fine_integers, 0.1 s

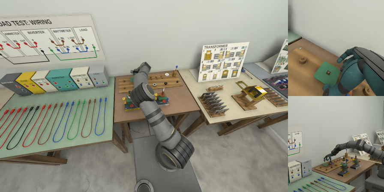R 671 123 44, 1 39 -92, 100 -3 0, 39, tips 12 4 97, 13 75 98, 5 37 62. Base. Head -10 52. Camera 14 146 613, 61 -11 -79, -17 -99 0
67093,12341,4401,-20291,-19765,-4195,3939,1244,370,9680,1256,7481,9783,544,3656,6220,0,0,0,-1733,9087

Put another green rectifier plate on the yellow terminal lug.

67224,12461,4170,-20284,-19781,-4166,3945,1251,358,9681,1260,7476,9789,543,3659,6237,-19,-4,0,-1735,9087
